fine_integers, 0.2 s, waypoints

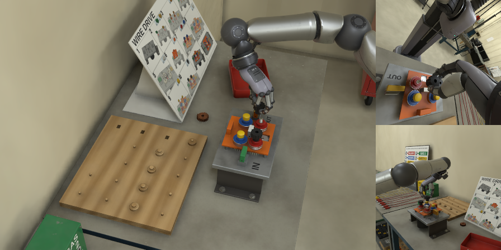R 448 -258 192, 1 0 -100, -71 71 0, 21, tips 13 23 104, 20 57 106, 5 56 105, -8 36 47. Base. Camera 534 732 1075, 7 -71 -70, -99 -10 1
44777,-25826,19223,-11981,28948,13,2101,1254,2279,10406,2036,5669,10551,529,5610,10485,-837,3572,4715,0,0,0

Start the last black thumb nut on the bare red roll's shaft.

43645,-26546,17623,-13019,28591,7,600,1456,3843,9926,1914,4751,10234,508,4909,10180,-833,3484,4798,25,5,-2
